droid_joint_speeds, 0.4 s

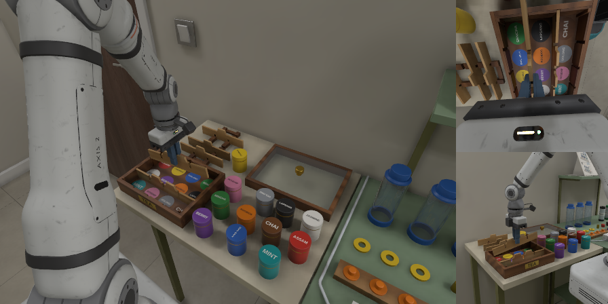R joints -34 25 116 -1 39 122, 447 261 91, 0 -1 -100, -100 -5 0, 5. Torso joints 524. Base. Camera 53 -271 627, 60 50 -63, 61 -79 -5

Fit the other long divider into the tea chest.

[0.04, -0.02, 0.04, 0.13, -0.06, -0.14, 1.00, 0.000, 0.000, 0.000, 0.000]
